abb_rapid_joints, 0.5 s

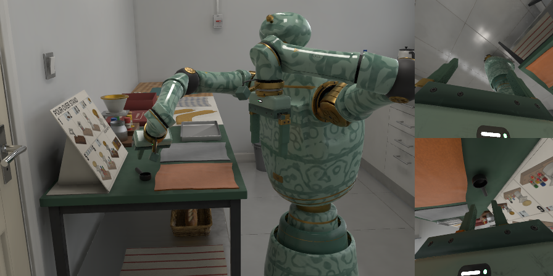R joints 115 -5 -116 58 147 -145 28, 592 -115 93, 1 -71 -70, 100 -4 5, 34. L joints 158 68 -122 118 157 -121 89, 419 333 214, 0 0 -100, 0 -100 0, 110. Torso joints 208. Base. Camera 967 1168 492, -41 -88 -25, -90 42 -2
T_ROB_R: MoveAbsJ [115.1,-4.9,-116.0,58.3,147.1,-145.5,27.6], vmax, fine, tool0;
T_ROB_R: g_MoveTo 33.8;
T_ROB_L: MoveAbsJ [158.2,67.6,-121.8,118.2,157.0,-121.3,88.6], vmax, fine, tool0;
T_ROB_L: g_MoveTo 110.0;
Set_torso [207.8];
Set_base [0.0,0.0,0.0];

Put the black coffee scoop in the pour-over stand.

T_ROB_R: MoveAbsJ [109.7,-3.9,-114.7,57.0,140.9,-145.1,22.6], vmax, fine, tool0;
T_ROB_L: MoveAbsJ [158.2,67.7,-121.8,118.2,157.0,-121.3,88.5], vmax, fine, tool0;
Set_base [0.0,0.1,0.0];
